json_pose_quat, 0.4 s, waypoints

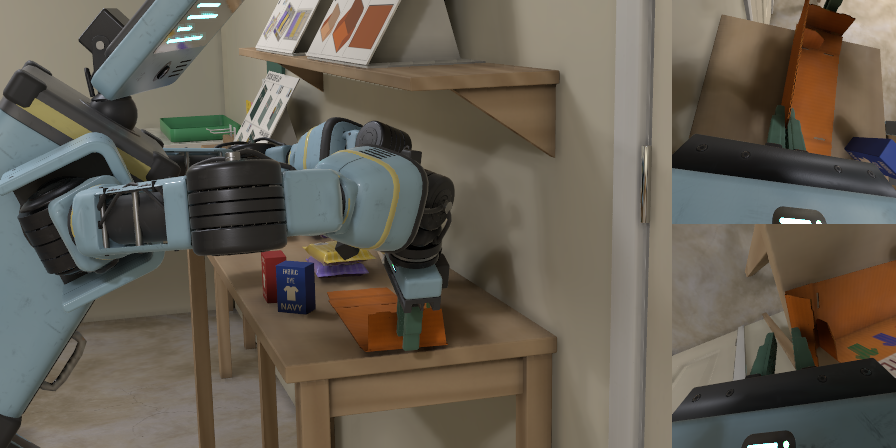R 509 -283 35, 2 33 -95, 3 94 33, 22. L 581 -36 78, -3 -64 -77, -100 5 -1, 1. Base. Camera 116 -1609 461, 22 96 -20, 97 -23 -3
{"right": {"position": [0.509, -0.283, 0.035], "rotation": [0.008, 0.019, 0.986, 0.166], "gripper": 0.022}, "left": {"position": [0.581, -0.036, 0.078], "rotation": [0.244, 0.646, -0.683, 0.239], "gripper": 0.001}, "base": [0.000, 0.000, 0.000]}

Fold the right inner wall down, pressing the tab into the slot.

{"right": {"position": [0.510, -0.254, 0.053], "rotation": [0.007, 0.016, 0.972, 0.232]}, "left": {"position": [0.581, -0.037, 0.075], "rotation": [0.242, 0.647, -0.684, 0.235], "gripper": 0.000}}
